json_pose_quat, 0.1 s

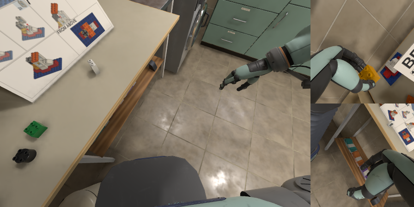R 399 -300 893, -1 0 -100, 18 98 0, 32, tips 12 9 104, 13 69 105, 5 37 62. L 450 504 1181, -5 8 -100, -61 -79 -3, 26, tips 13 -18 104, 17 -57 105, 3 -57 106. Base. Camera 201 -8 1229, 43 -7 -90, -10 -99 3
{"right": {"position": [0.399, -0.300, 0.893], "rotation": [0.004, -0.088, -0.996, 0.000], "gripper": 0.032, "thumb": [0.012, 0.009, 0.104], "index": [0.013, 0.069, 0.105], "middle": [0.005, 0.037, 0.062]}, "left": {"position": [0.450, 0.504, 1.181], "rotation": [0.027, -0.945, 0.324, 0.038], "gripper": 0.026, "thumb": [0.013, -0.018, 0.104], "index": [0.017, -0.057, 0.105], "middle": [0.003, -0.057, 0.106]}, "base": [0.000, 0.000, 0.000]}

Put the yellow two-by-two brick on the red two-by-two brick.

{"right": {"position": [0.399, -0.301, 0.893], "gripper": 0.031, "thumb": [0.012, 0.008, 0.104]}, "left": {"position": [0.460, 0.552, 1.158], "rotation": [0.030, -0.953, 0.295, 0.061], "gripper": 0.012, "thumb": [0.014, -0.035, 0.100], "index": [0.017, -0.048, 0.102], "middle": [0.003, -0.051, 0.103]}}
